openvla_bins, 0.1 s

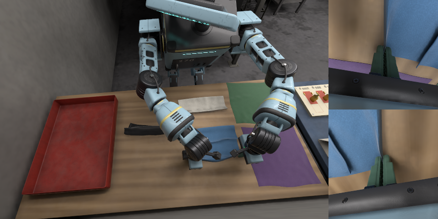R 121 227 713, 3 47 88, 7 88 -47, 3. L 350 206 715, 4 48 88, -8 -87 48, 3. Base. Camera 1597, -4 -51 -86

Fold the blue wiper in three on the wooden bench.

128 125 125 123 128 128 10 128 125 125 124 129 128 10 128 128 128
